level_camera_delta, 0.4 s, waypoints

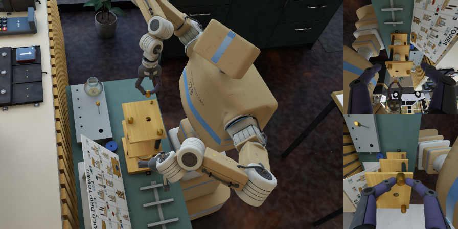R 43 1099 831, 3 99 -17, 98 1 21, 17, tips 0 -17 145, 0 17 146. L 79 1039 490, -13 86 49, -97 0 -25, 90, tips 0 54 146, 0 -53 147. Base. Camera 1436, 11 83 55, 99 -13 0

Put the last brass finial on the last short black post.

R520501476499495500486t500518493i500474488 L500500500499500500501t500500500i500499500 B501500500
